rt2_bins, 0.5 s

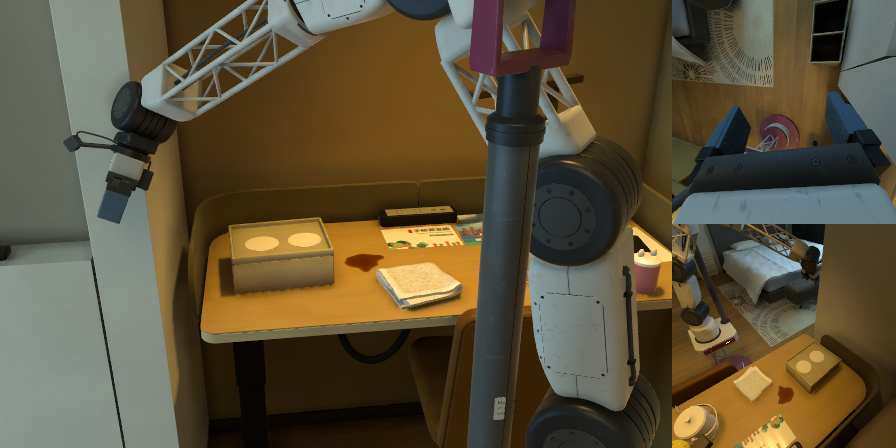R 478 715 334, -35 39 -85, 94 20 -29, 94. Camera -740 439 815, 91 -10 -40, -11 -99 -2

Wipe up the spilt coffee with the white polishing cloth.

0 121 70 127 128 126 121 0
